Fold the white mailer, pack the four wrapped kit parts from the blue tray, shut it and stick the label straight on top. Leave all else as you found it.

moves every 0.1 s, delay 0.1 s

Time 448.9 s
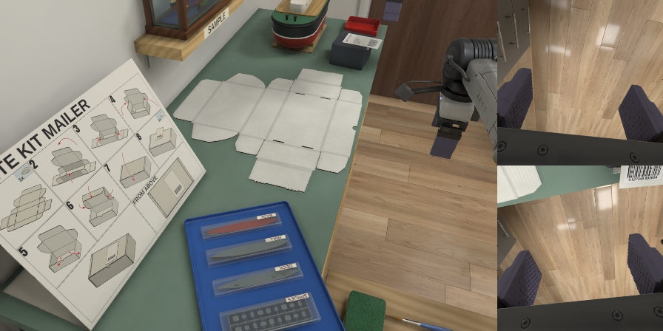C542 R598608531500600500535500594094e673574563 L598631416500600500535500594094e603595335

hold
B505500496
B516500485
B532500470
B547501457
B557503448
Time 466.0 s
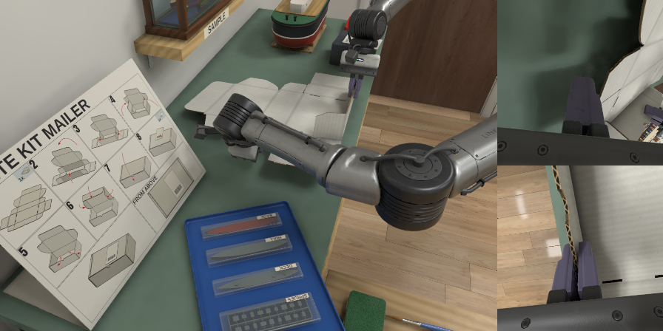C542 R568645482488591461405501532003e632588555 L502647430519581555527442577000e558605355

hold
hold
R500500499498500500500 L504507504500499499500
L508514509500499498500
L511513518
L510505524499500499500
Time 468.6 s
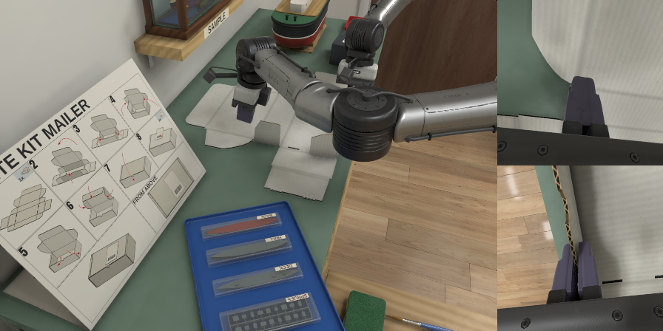C542 R567651480492597475406501533003e627585547 L495648459484599506533500595000e546600388

L523492487501500504500
L528488489502500505500
L530486490502500505500
L532488489502500505500
L533492489502500506500e508493475
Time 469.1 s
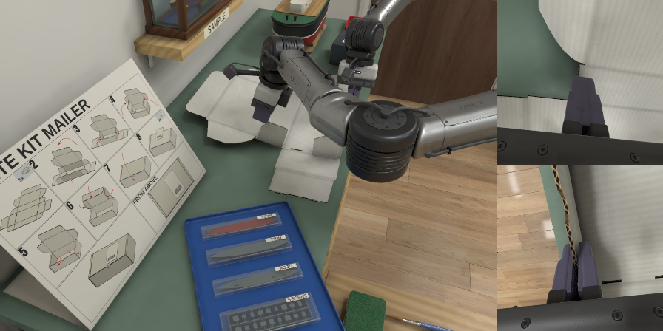C542 R568651480494597475405502530003e627586547 L507642452475597509533500594000e549598374

L534497489502500506500
L535505489502500506500
L534512489502500505500
L529518490501500504500
L521521492501500503500
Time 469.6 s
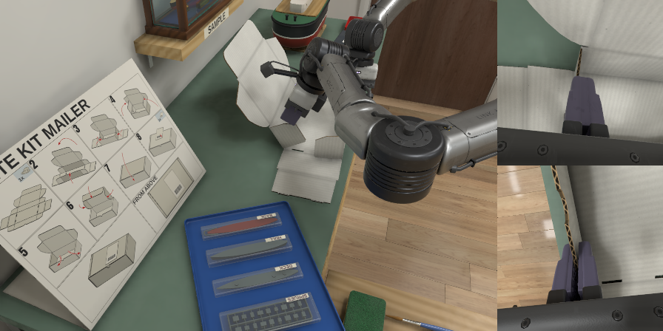C542 R568651479494597475405502530003e627586547 L523640447464592513533499594000e554597362

L511518495
L502510499500499499500
L493500503498499494500
L485493505495500488500
L480487507493500482500
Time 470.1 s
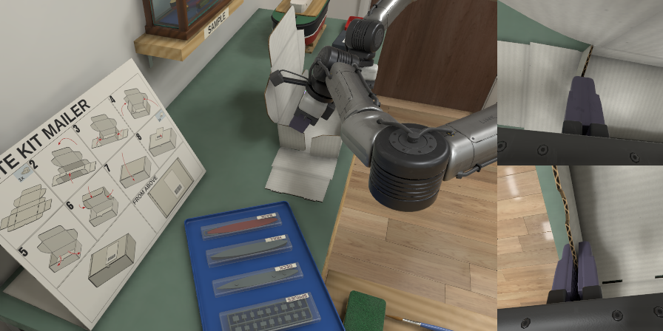C542 R567651479492597475406501533003e627586547 L526643446466593512533500595000e555598359

L480484508493500478500
L484483507493500479500
L488485505495500483500
L493491503497500490500
hold
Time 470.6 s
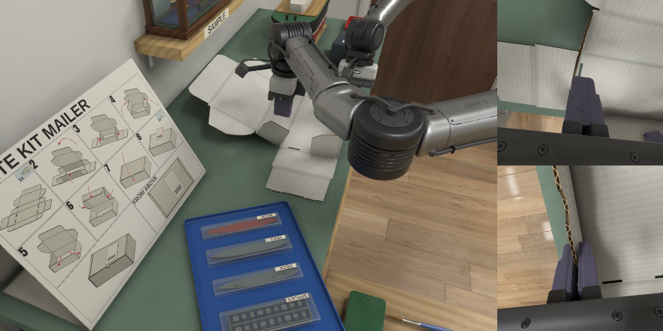C542 R567651480493597475405501533003e627586547 L518636449499600501533500595000e550595372

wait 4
R500501500
hold
hold
L500500500500500500538
hold
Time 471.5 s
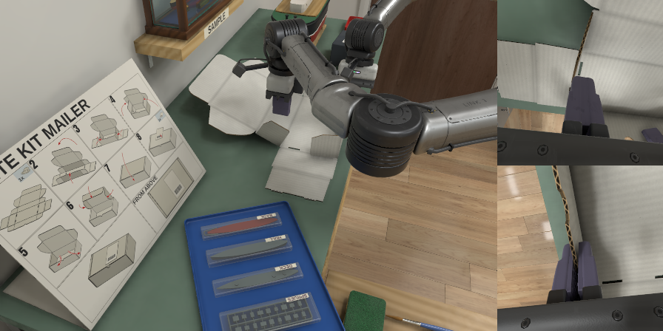C542 R567651480492597475406501533003e627586547 L518635449500600500533500594000e549595374

hold
hold
hold
hold
hold
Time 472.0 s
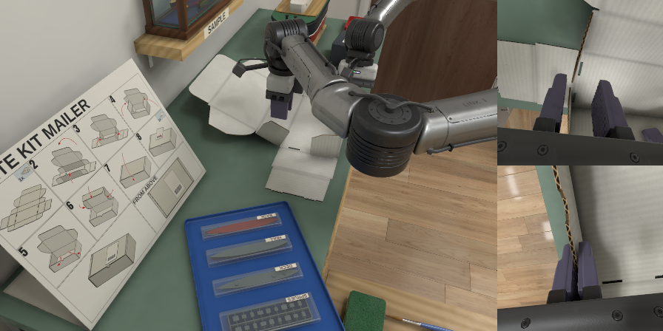C542 R567651480493597475406501533003e627586547 L518635449500600500533500594034e549595374

hold
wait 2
L500501500499500498500
L495504501497500491500
L490509503494500483500e493499526
L486511505492500478500e491502539
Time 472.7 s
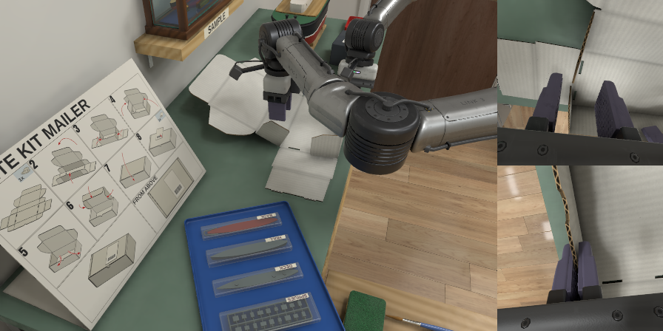C542 R567651480492597475406501533003e627586547 L516636449508600498533500595038e549595375

L486511505492500476500
L491516503492501477500
L496521501493501481500e497509536
R500500500 L505529498495500487500e499508519
L513533495497500491500e500511505
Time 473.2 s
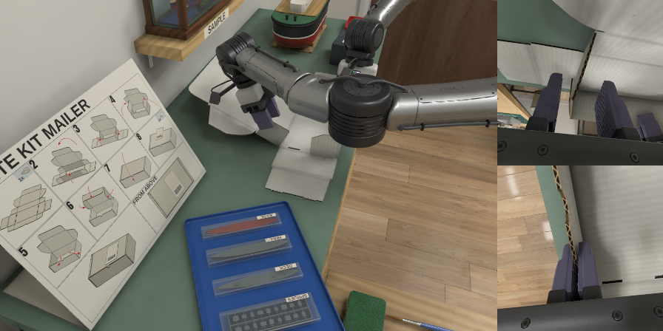C542 R567651480493597475405501533003e627586547 L512645451544588485533500594038e546598396

L515530493498500495500
R500501500 L513520495499500498500
L512510496
L514503495501500501500
L517499495501500502500
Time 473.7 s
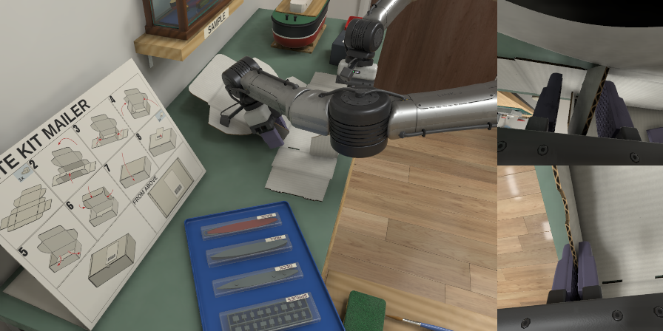C542 R567651480493597475405501533003e627586547 L519655448550585482533500594038e546603394

L519498494501500504500
L519499494502500508500
L519503493504500511500
L519506493505500514500
L519509494506500516500
